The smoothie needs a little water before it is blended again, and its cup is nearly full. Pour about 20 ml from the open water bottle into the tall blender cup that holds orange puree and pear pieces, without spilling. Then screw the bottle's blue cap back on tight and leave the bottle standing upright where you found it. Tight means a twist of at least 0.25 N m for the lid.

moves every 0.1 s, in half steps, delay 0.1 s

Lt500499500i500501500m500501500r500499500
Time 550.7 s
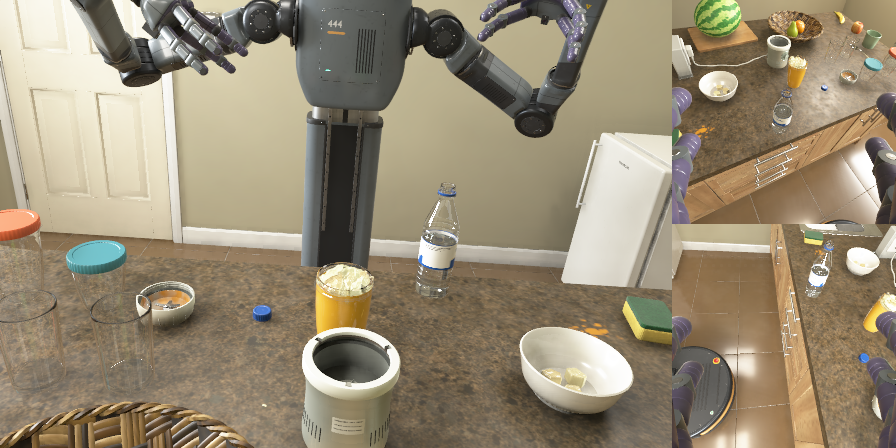C525 R447541522580557483489486402151t522413676i522587676m478587676r478413676e372562619 L594521524454548426413490548151t522588676i522412676m478412676r478588676e645579625

L498506494t500491500i500509500m500509500r500491500
L493516488498502501500t500488500i500512500m500512500r500488500
L488532474496506500500t500489500i500511500m500511500r500489500
L482548462496508500500t500492500i500511500m500511500r500489500
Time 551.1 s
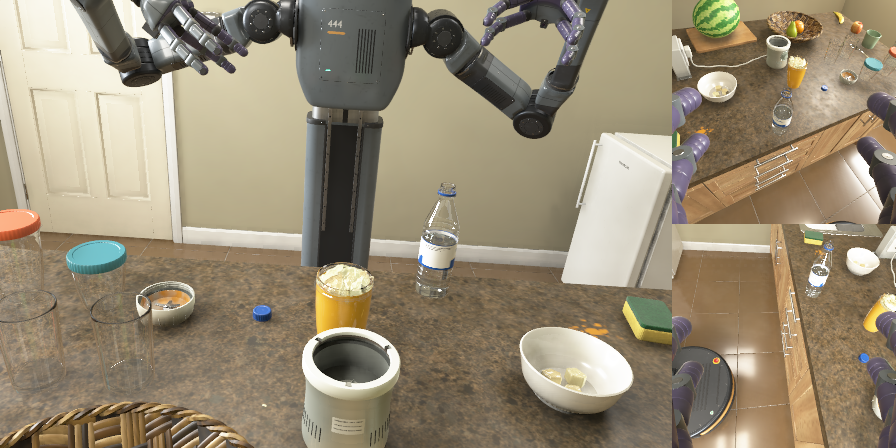C525 R447541522580557483489486402151t522413676i522587676m478587676r478413676e372562619 L593524521452547426414490550133t522576676i522424676m478424676r478576676e644581626

L477560451494510502500t500495500i500511500m500511500r500489500
L475570443492510501500t500495500i500511500m500511500r500489500
L471576440492512501500t500494500i500511500m500511500r500489500
L471578440492512501500t500493500i500504500m500504500r500496500
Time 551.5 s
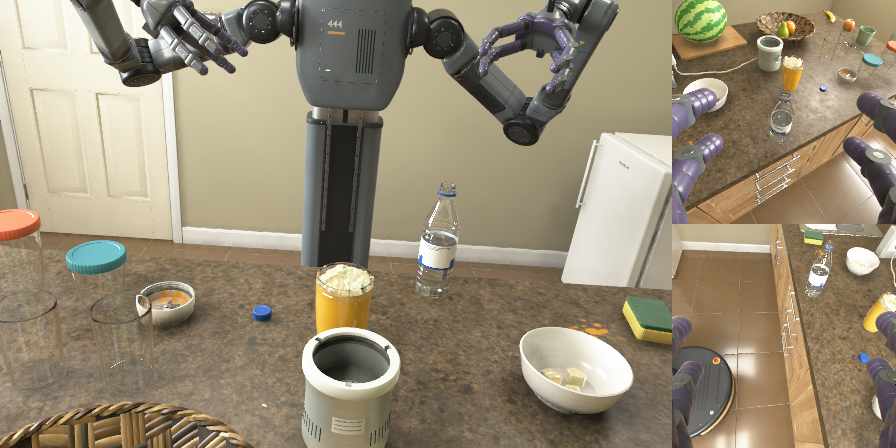C525 R447541522580557483489486402151t522413676i522587676m478587676r478413676e372562619 L587539509446543428418493557113t522569676i522437676m478437676r478563676e639587627

L473578440492512501500t500492500i500504500m500504500r500496500
L472578438492510501500i500500499m500500499r500500499
L471578438492510501500i500513500m500513500r500487500
L471578438492512501500i500502500m500502500r500498500
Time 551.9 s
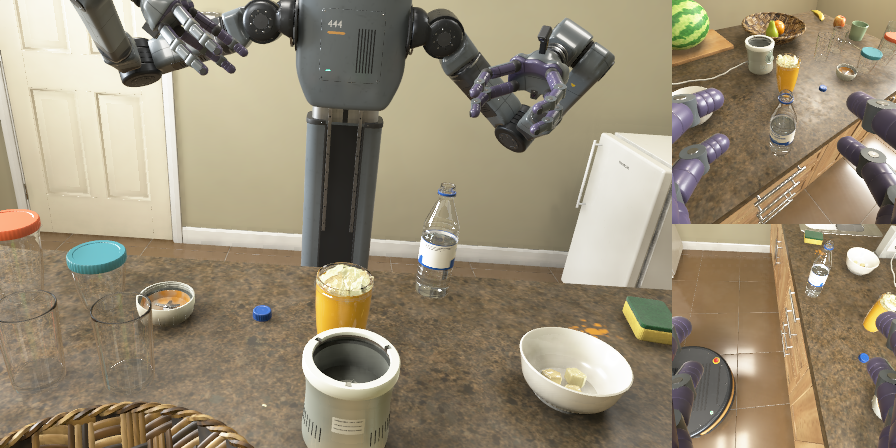C525 R447541522580557483489486402151t522413676i522587676m478587676r478413676e372562619 L581556496439539431424496564100t522561676i522441676m478441676r478559676e635592626

L471578440492512501500t500497500i500507500m500507500r500493500
L472582442492510501500i500496500m500496500r500504500
L474586454494508500500
L477592468494506500500i500496500m500496500e461534499
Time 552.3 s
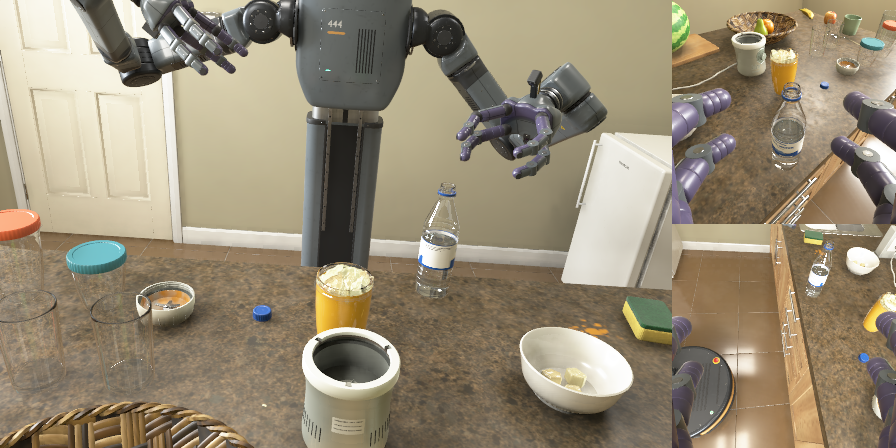C525 R447541522580557483489486402151t522413676i522587676m478587676r478413676e372562619 L574574484433536434429499571095t522559676i522444676m478444676r478556676e630597622

L482596485e459536515
L485602499498502501500r500501500e461530527
L489594506e467524532
L490582508e470520528
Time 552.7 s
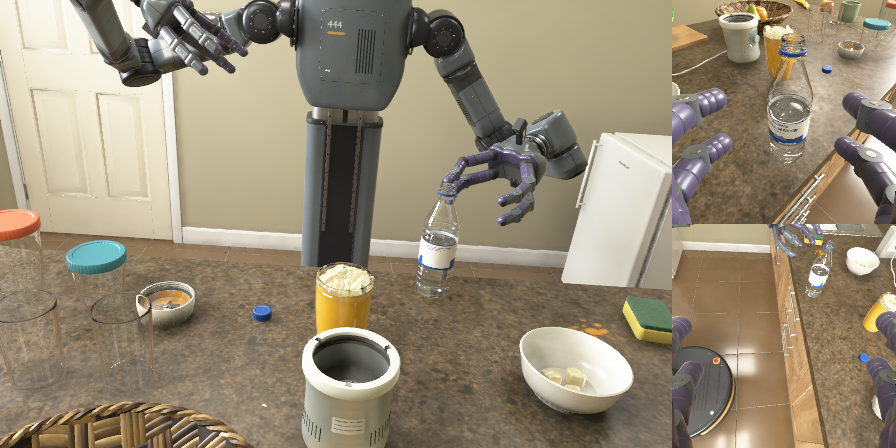C525 R447541522580557483489486402151t522413676i522587676m478587676r478413676e372562619 L571595482432534435431500573097t522558676i522442676m478442676r478558676e621604626

L492566507
L495546504
L499526503
L498510501
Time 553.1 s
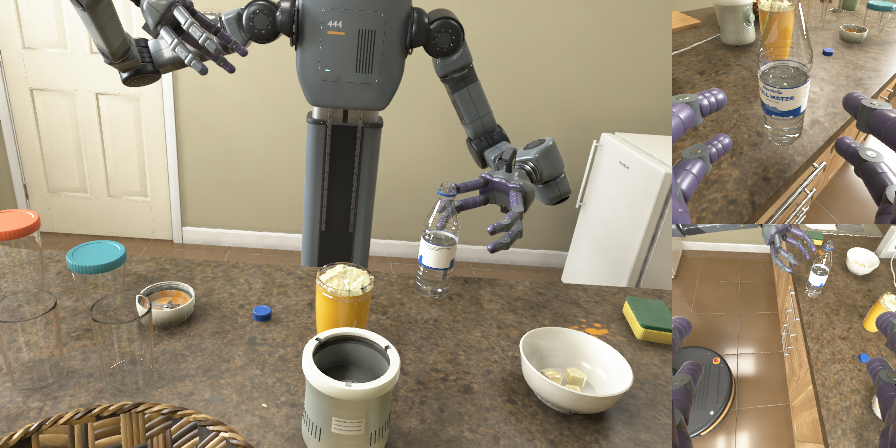C525 R447541522580557483489486402151t522413676i522587676m478587676r478413676e372562619 L569605483432534435431500572097t522558676i522442676m478442676r478558676e618606630

hold
hold
R499500498t500501500i500499500m500499500r500501500 Lt500499500i500501500m500501500r500499500
R501502491499502503500t500509500i500491500m500491500r500509500 L493502494t500495500i500505500m500505500r500495500
R503504480500506506500t500512500i500488500m500488500r500512500 L484506485
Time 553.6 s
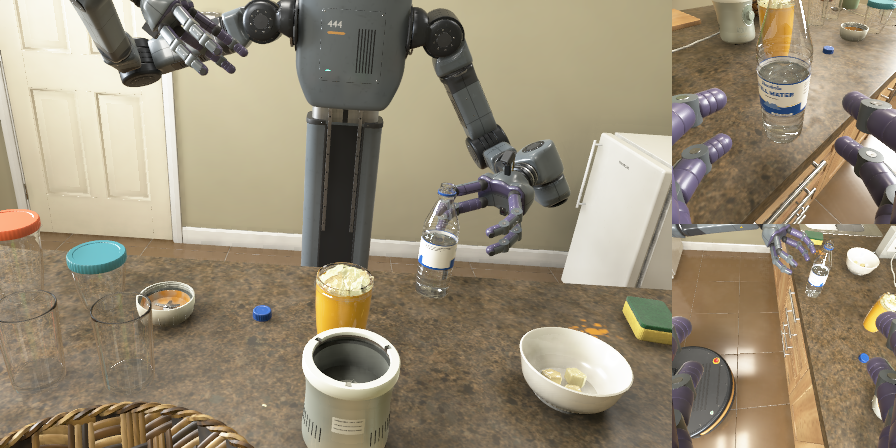C525 R447541522580557483489486402151t522413676i522587676m478587676r478413676e372562619 L569606483432534435431500572097t522558676i522442676m478442676r478558676e618606630

R504508466500510511500t500511500i500489500m500489500r500511500 L473512474i500505500m500505500r500495500
R503510456499512513500t500508499i500490499m500490499r500510499 L467516468t500497500i500505500m500505500r500495500
R503510456498512511500t500505500i500489500m500489500r500511500 L467514470i500505500m500505500r500495500
R502508461498512511500t500505500i500489500m500489500r500511500 L474510476t500496500i500505500m500505500r500495500
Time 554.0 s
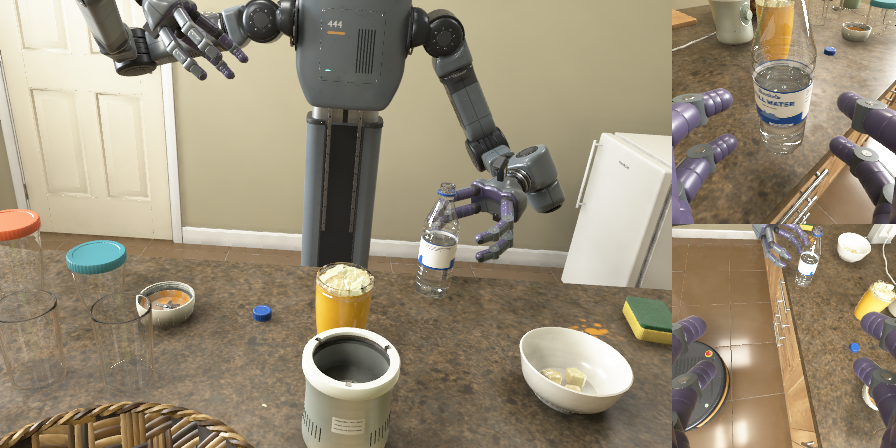C525 R448543514574564477483485403124t522427676i522571676m478571676r478429676e369550617 L563609478432534435431500572085t522553676i522448676m478448676r478552676e615608623

R504508464498510511500t500506500i500488500m500488500r500512500 L478508481t500496500i500505500m500505500r500495500
R503506467497510510500t500508500i500489500m500489500r500511500 L483508483t500495500i500505500m500505500r500495500
R501506468498510507500t500508500i500496500m500496500r500504500 L487506488t500495500i500505500m500505500r500495500
R501508468498510507500t500508500i500496500m500496500r500504500 L489504489t500495500i500505500m500505500r500495500
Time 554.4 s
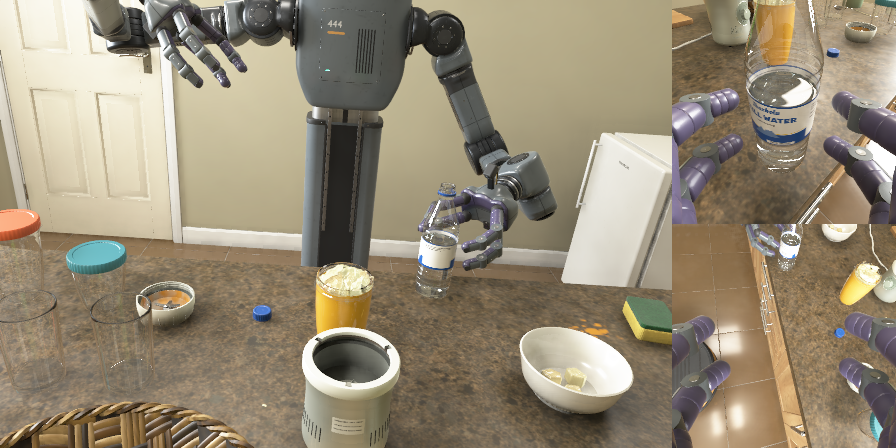C525 R448545507566569472477483404103t522435676i522558676m478558676r478442676e368542615 L558611473432534435431500572074t522548676i522454676m478454676r478546676e614608619

R503506467499508509500t500509500 L490506491t500495500i500505500m500505500r500495500
R504506471499508509500t500501500i500492500m500492500r500508500e514534458 L490506491t500495500i500505500m500505500r500495500
R505508462498512511500t500499500i500498500m500498500r500502500e517530453 L490504491t500495500i500505500m500505500r500495500
R505514445498516518500t500501500i500496500m500496500r500504500 L488504490t500495500i500500499m500505500r500495500
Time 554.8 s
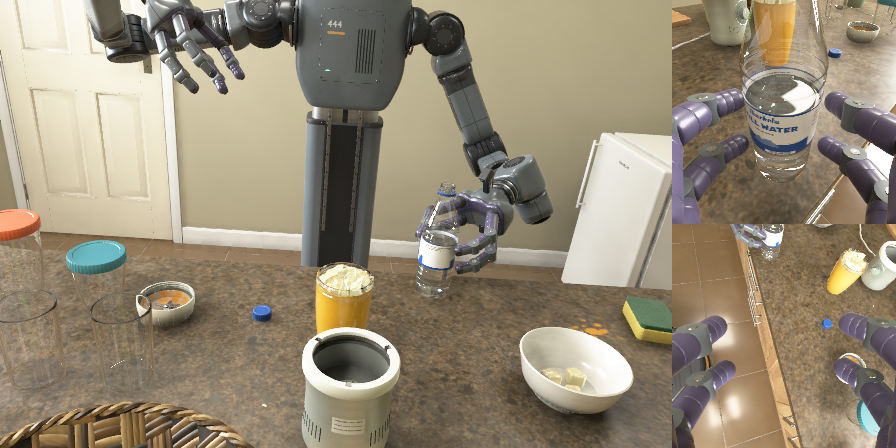C525 R448547499560573467472481406091t522442676i522553676m478553676r478447676e371548606 L556612471432534435431500572063t522541676i522459676m478460676r478540676e612609617

R506516431497518520500t500512500i500487499m500487499r500513499 L488504492t500495500i500499500m500505500r500495500
R506516425498520522500t500504500i500502500m500502500r500498500 L493504494t500500499m500505500r500495500
R506518425498522522500 Lt500501500m500501500r500495500
R508518424498522522500 Lt500496499i500504499m500504499r500496499
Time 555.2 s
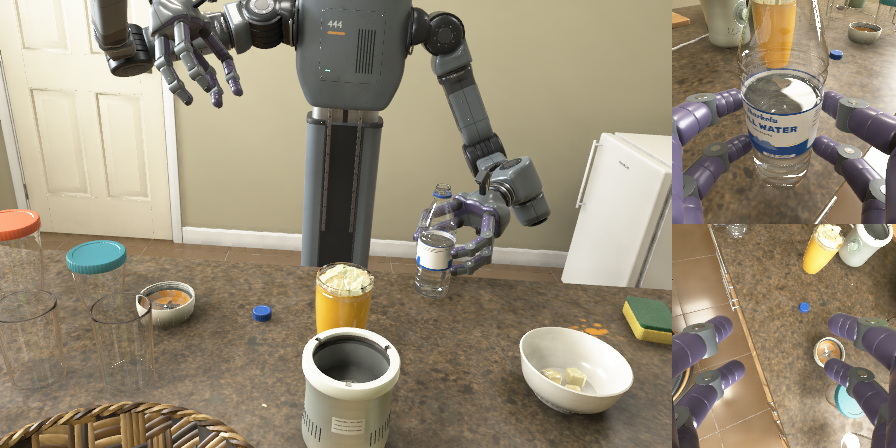C525 R449551484544580460463475410080t522448676i522548676m478548676r478452676e378551589 L555612470432534435431500572062t522539676i522458676m478462676r478536676e612609616

R506518425498522522500 Lt500488498i500515498m500515497r500485497
R506518425496522523500 Lt500481495i500525494m500526493r500475492
R507520427496520523500 Lt500479495i500529493m500530492r500472491
R506518430498520522500 Lm500529491
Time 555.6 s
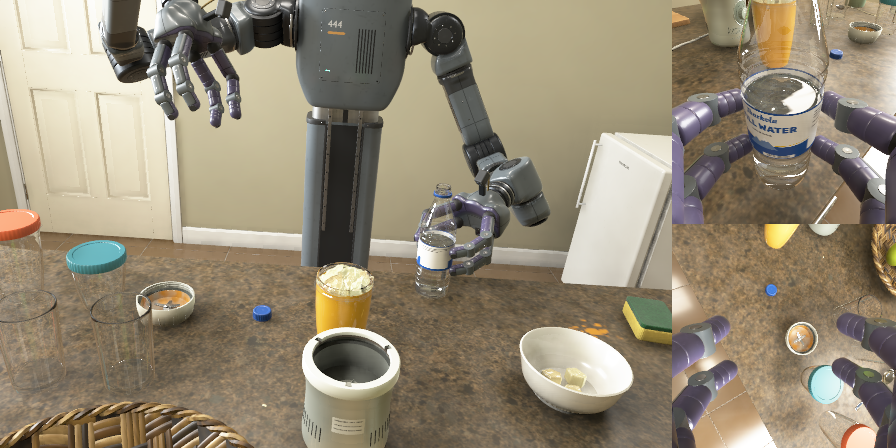C525 R449554470526585454456468416089t522446676i522554676m478554676r478446676e384551579 L554612470432534435431500572057t522536676i522460676m478463676r478534676e612609616

R504516437497518520500 L500494500t500481495
R505514445496516518500 L500480500e500498496
R503512456497514514500 L500466500e504496492
R501508468497510510500 L500460500e507494491
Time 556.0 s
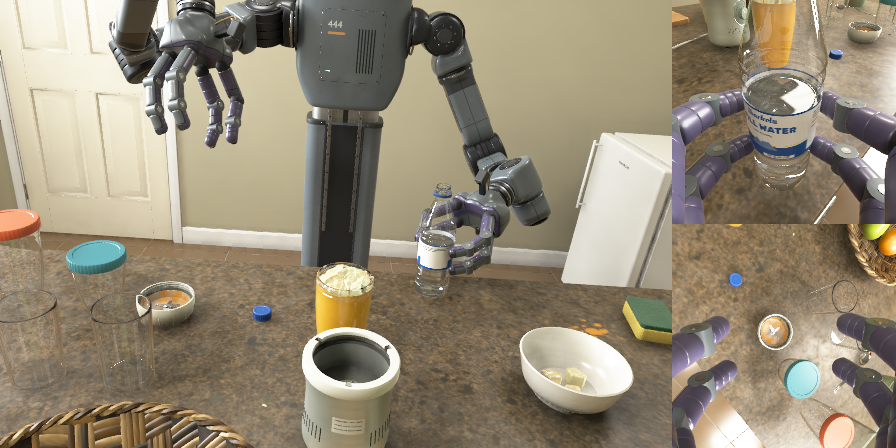C525 R450558454505587451450460423089t522446676i522554676m478554676r478446676e394548565 L554610469432534435431500572055t522535675i522461675m478465675r478533675e612609615

R501506480498506507500 L501466502
L501480502
R500500500
hold
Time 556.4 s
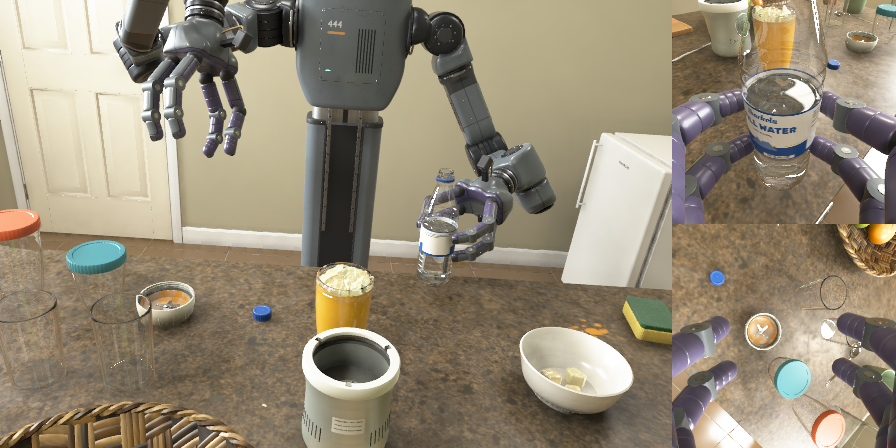C525 R450560450500587450449457426089t522446676i522554676m478554676r478446676e396547563 L555605470432534435431500572055t522535675i522461675m478465675r478533675e613608614

hold
hold
Rt500503500i500497500m500497500r500503500 L495486498503500501500
Rt500512500i500488500m500488500r500512500 L485472495507500502500
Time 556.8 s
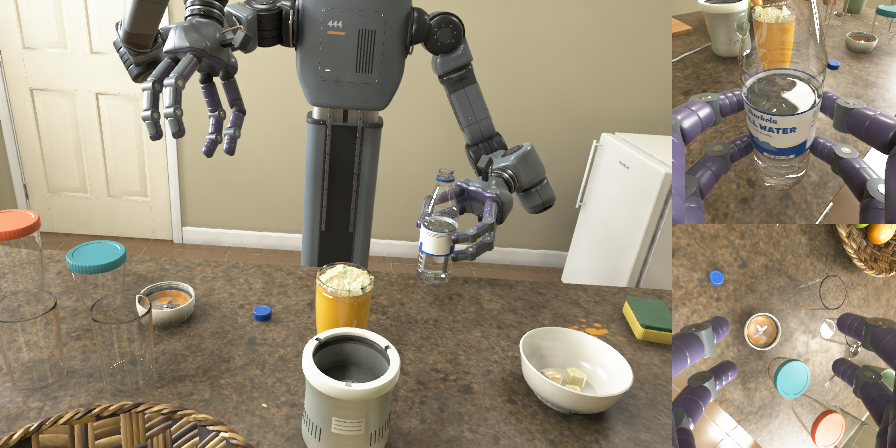C525 R450560450500587450449457426089t522446676i522554676m478554676r478446676e396547563 L554605469432534435431500572055t522535675i522461675m478465675r478533675e614608614

L473458491511502502500
R500502500t500512500i500488500m500488500r500512500 L463452486518504504500
R504510499502500499500t500512500i500488500m500488500r500512500 L450460480526504505500
R509524496506500500500t500503499i500496499m500496499r500504499 L440478477531504508500e485484425
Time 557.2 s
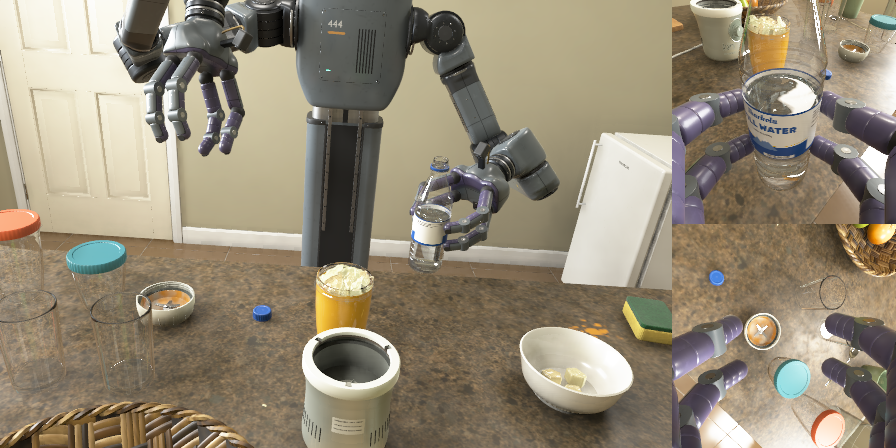C525 R450560450500587450449457426063t522459676i522542676m478542676r478458676e396547563 L548596467430540440432490573055t522535675i522461675m478465675r478533675e616603602

R517540494511500500500t500509498i500487497m500487497r500513497 L436496477533504507500e473486427
R522552492513500500500t500503500i500495500m500495500r500505500 L434502478533506507500e469484428
R528566489516500498500t500508499i500490499m500490499r500509499 L436506477533506507500e465482430
R533576490519500499500t500500501i500501501m500501501r500499501 L436506477533506509500e460482432
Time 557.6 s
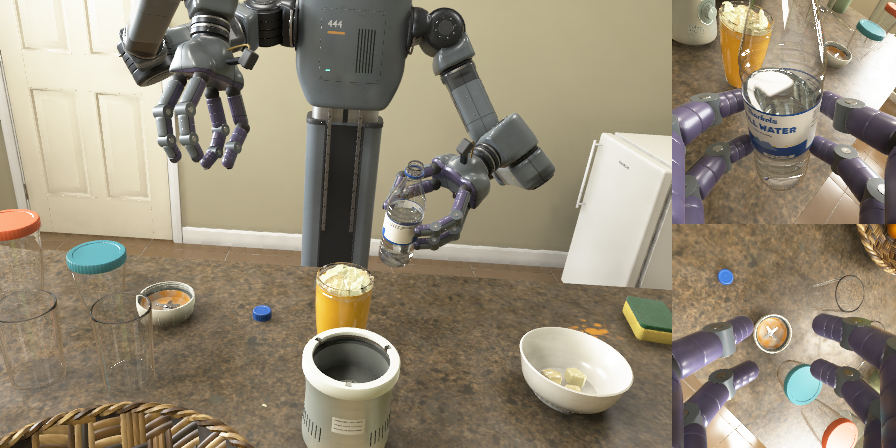C525 R454570449500590457449464422044t522468675i522531675m478531675r478469675e402549560 L533596462426549454436468570055t522535675i522461675m478465675r478533675e609600586

R534580489521500499500i500502501m500502501 L436506477533504509500e457480435
R533582490521500499500r500497501 L436506477533504507500e455478436
R533582490519500499500 L438506478533504507500e452474439
R532580488519500499500 L444504481533504507500
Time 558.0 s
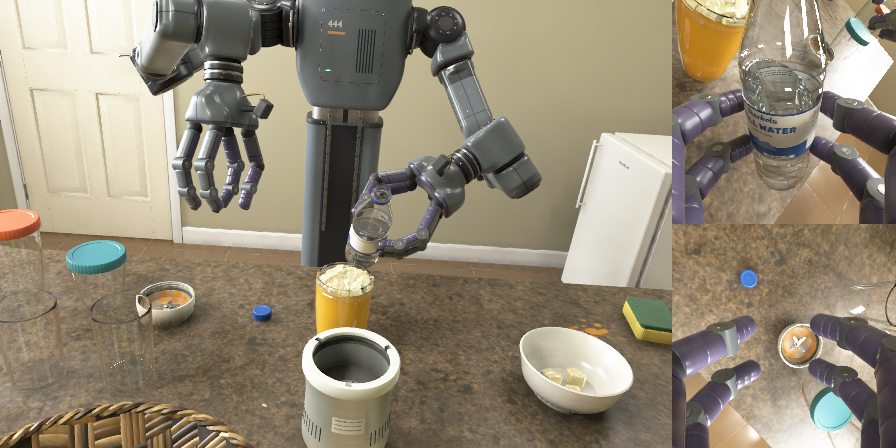C525 R462588447501596473448477418045t522468676i522532676m478532676r478468676e412553554 L519599457421554471441447562055t522535675i522461675m478465675r478533675e599595572

R532580488519500499500 L456502485532504505500
R531582491517500500500 L471500492532502505500
R529584491518500502500 L486496497532500505500
R527580492518500502500 L494494502533500503500
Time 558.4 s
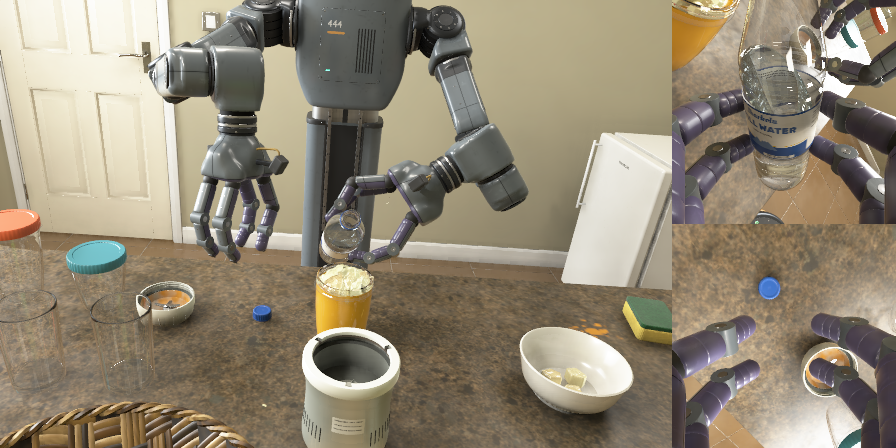C525 R468606445501599487448490415045t522468676i522532676m478532676r478467676e425554548 L510600455418555487446431547055t522535675i522461675m478464675r478533675e591589562

R523570493513500501500 L500494504529500502500
R517562494510500503500 L501494504524500502500
R511544496507500502500 L500496504518500502500
R507528497504500500500 L499494503513500500500
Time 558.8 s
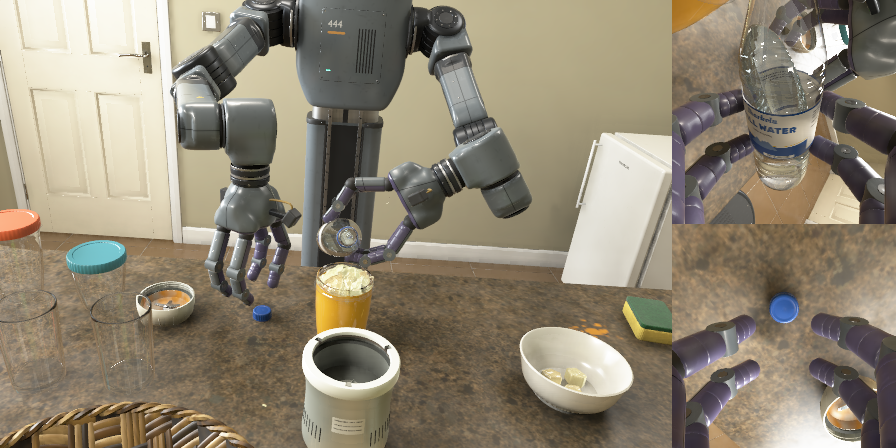C525 R473621444500600498448499414045t522468676i522532676m478532676r478467676e437554544 L510599456417555498447421532055t522535675i522461675m478464675r478533675e589584558

R504514499
hold
R498498501500500500500
R498498501 L501498502501500502500
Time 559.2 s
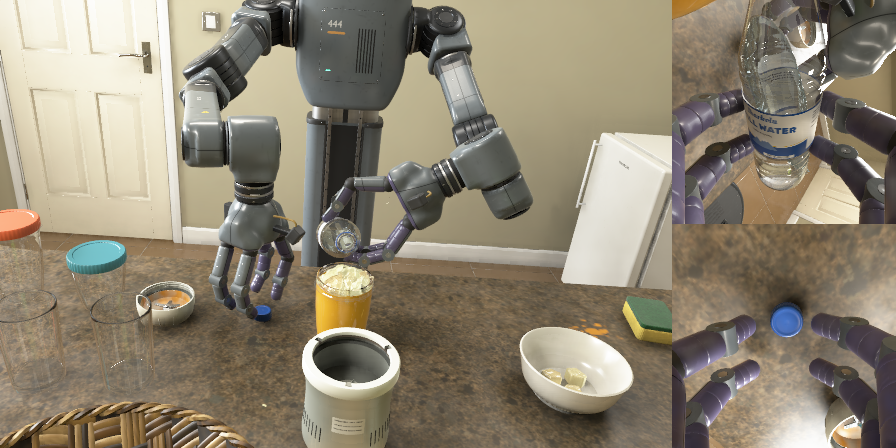C525 R473624443500600500448500414045t522468676i522532676m478532676r478467676e439554544 L510599456417556501447420529055t522535675i522461675m478464675r478533675e588583557

hold
hold
Rt500504500i500496500m500496500r500504500
R498504501t500505500i500495500m500495500r500505500
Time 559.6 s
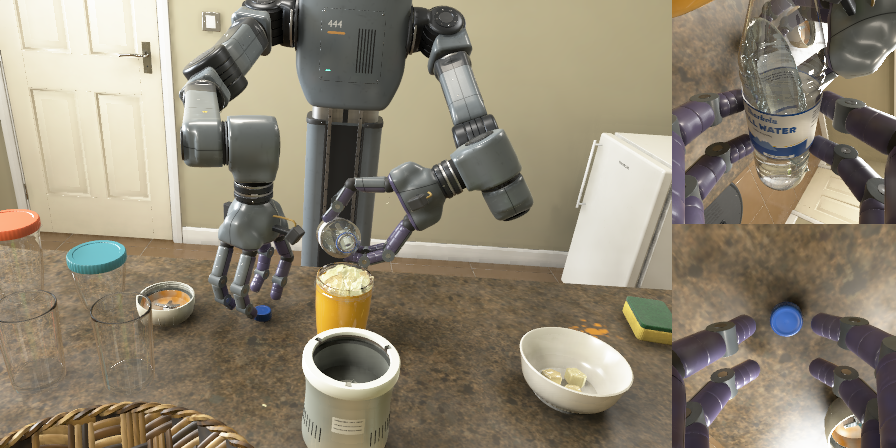C525 R473624443500600500448500414045t522468676i522532676m478532676r478467676e439554544 L510599456417555501447420528055t522535675i522461675m478464675r478533675e588583557

R496508501t500501500i500498500m500498500r500501500
R498510501t500504499i500493498m500493498r500506499
R497510499t500500501i500499500m500499500r500501500
R497510499t500504499i500494499m500494499r500505499
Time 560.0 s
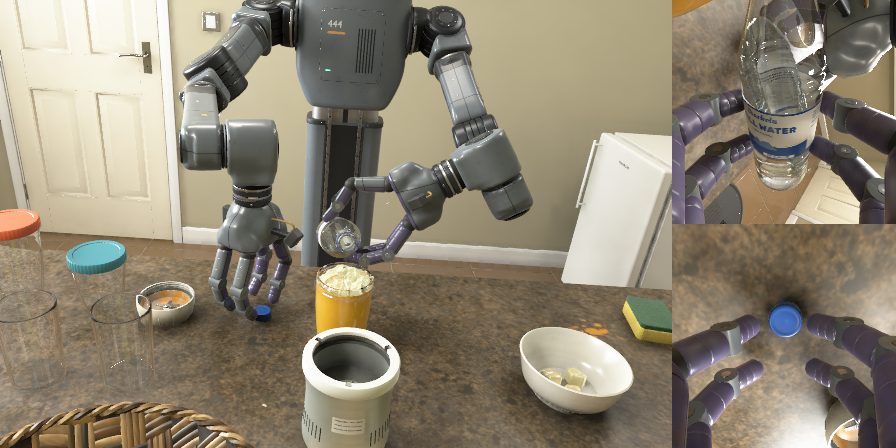C525 R473626443500600500448500414035t522472675i522527675m478527675r478472675e440554544 L510599456417555501447420528055t522535675i522461675m478464675r478533675e588583557

R498510501t500500501i500502501m500502501r500499501
R501508502
R501508502
R500500500t500499500
